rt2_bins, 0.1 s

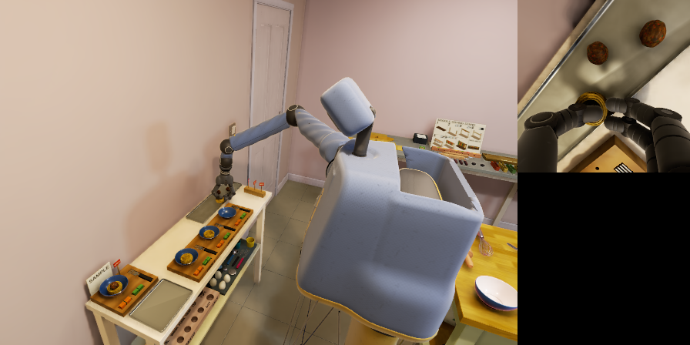R 786 -509 19, 6 5 -100, -78 -62 -8, 2, tips 0 -13 158, 15 12 160, -15 11 160. Base. Camera 74 839 994, 30 -84 -46, -93 -36 5

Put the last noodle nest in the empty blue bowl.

0 123 133 138 127 130 128 255 128 128 128 128 128 128 128 128 128 128 128 128
